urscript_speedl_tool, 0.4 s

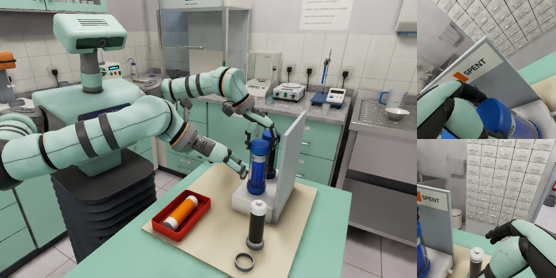R 41 298 497, 37 80 48, 80 0 -61, 79, tips 12 -7 104, 17 85 105, 3 85 105. L 146 317 638, -1 100 0, -100 -1 8, 51, tips 13 -8 105, 18 -71 105, 3 -71 105. Base. Camera 536, 0 42 91, 100 0 0

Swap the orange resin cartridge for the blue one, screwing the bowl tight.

speedl(in_tool([0.002, 0.000, 0.001, 0.00, 0.00, 0.00]), a=5) # right
rq_move(5) # right
set_thumb([0.000, 0.000, 0.000]) # right
set_index([0.000, 0.000, 0.000]) # right
set_middle([0.000, 0.000, 0.000]) # right
speedl(in_tool([-0.001, 0.001, 0.001, -0.01, -0.01, 2.07]), a=5) # left
rq_move(143) # left
set_thumb([-0.004, 0.016, 0.004]) # left
set_index([0.002, -0.007, 0.001]) # left
set_middle([-0.001, 0.004, 0.000]) # left
set_base([0.000, 0.000, 0.000])
